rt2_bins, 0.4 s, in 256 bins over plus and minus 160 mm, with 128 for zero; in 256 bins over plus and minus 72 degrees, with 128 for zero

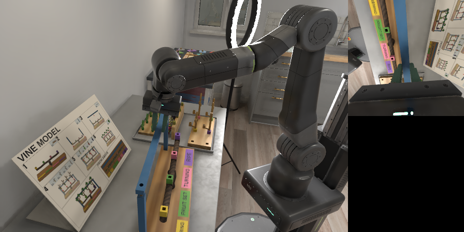R 537 -166 274, 4 -16 -99, 88 -46 11, 20. Base. Camera 742 434 692, -34 -79 -51, -93 37 4

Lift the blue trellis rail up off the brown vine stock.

0 128 128 125 128 128 128 224 128 128 128
